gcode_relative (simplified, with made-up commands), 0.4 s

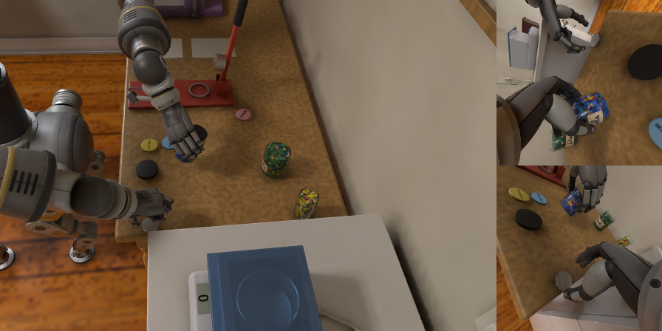R 503 -479 51, 0 0 -100, 87 49 0, 51, tips 12 8 105, 20 72 106, 5 71 105, -8 34 56, -18 33 50. L 597 -313 81, 46 6 -88, -6 100 4, 46, tips 12 -7 105, 17 -66 106, 3 -64 105, -11 -62 102, -23 -66 92. Camera 588 -945 835, 15 59 -79, 99 -13 9

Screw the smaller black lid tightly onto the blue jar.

T1 G91 G1 X0.0 Y0.0 Z0.0 A0.0 B0.0 C0.0 S50.9
T2 G91 G1 X-1.4 Y-19.1 Z-11.9 A1.8 B-20.6 C-18.7 S31.2
